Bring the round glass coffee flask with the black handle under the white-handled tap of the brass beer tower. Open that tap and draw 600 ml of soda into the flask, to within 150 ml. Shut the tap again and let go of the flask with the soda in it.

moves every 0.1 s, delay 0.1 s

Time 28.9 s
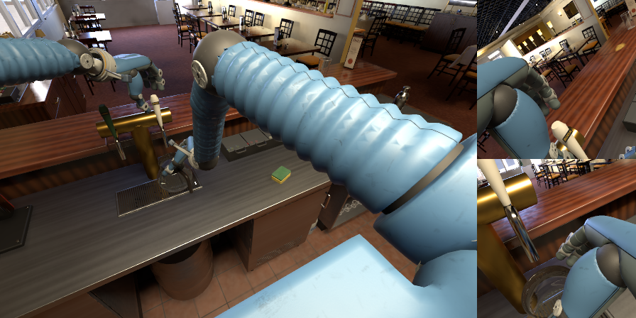C541 R425668438429569516522500597140t526491698i537658700m507658700r478659694e492531345 L413593446507593536480537409089t526482698i537368700m507368700r478368694e376522286

R533467481e516468505 L495461469
R533466474e515465502 L494467465500500500500
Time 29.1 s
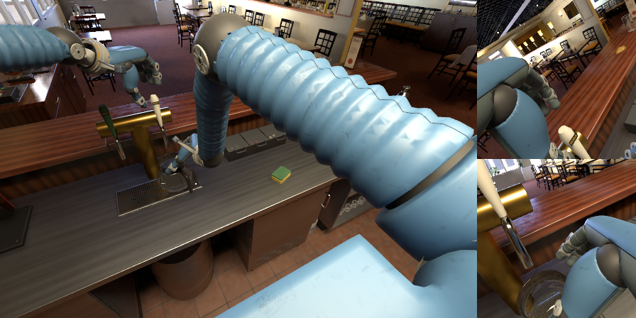C541 R429664437429569517523499597140t526491698i537658700m507658700r478659694e493528345 L412588443507593536480537409089t526482698i537368700m507368700r478368694e375519284

R529469466e512467499 L494473464
R524473462e509471496 L495478465e482490482
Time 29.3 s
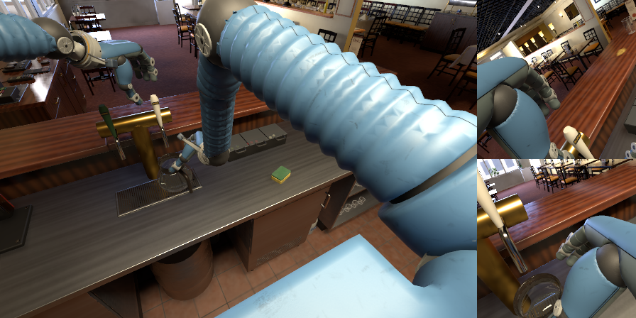C541 R435659433430569517523499597140t526491698i537658700m507658700r478659694e494521345 L411583438507593537480538409089t526482698i537368700m507368700r478368694e371512280

R520478462e507476496 L495481468
R517481463e505481496 L496484471
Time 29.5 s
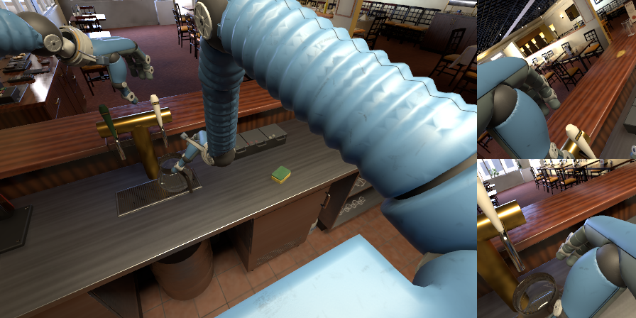C541 R440654426430569517523499597140t526491698i537658700m507658700r478659694e495512343 L409579431507592537480538410089t526482698i537368700m507368700r478368694e367504273

R515483467e505482496 L496486475
R513485470e505485497 L498488478
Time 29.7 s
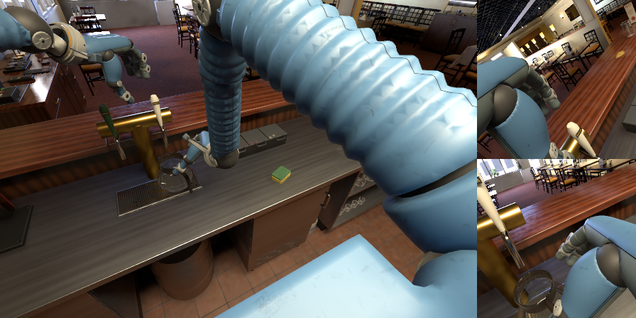C541 R442651421430569517523499597140t526491698i537658700m507658700r478659694e495508341 L408576428507593537480538410089t526482698i537368700m507368700r478368694e366501270

R512486474e505488498 L500491484
R510488477
